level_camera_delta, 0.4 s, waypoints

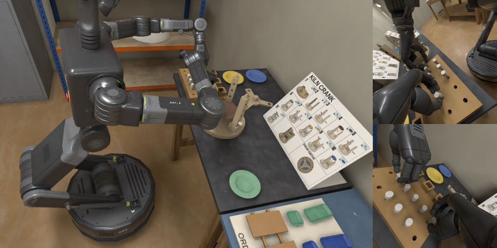R 176 796 1008, 0 100 0, 83 0 56, 21, tips 15 29 124, 24 64 125, 7 65 125, -10 41 66, -21 39 59. L 139 796 1162, 0 100 0, -15 0 99, 21, tips 15 -29 125, 23 -65 125, 6 -64 126, -10 -40 66, -22 -39 59. Base. Camera 1669, 8 73 68, 99 -11 0

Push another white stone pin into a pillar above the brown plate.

R500501497500501500489t500506500i500494500m500494500r500500500l500500500 L500500500500500500501t500500500i500500500r500500500l500500500 B500500500
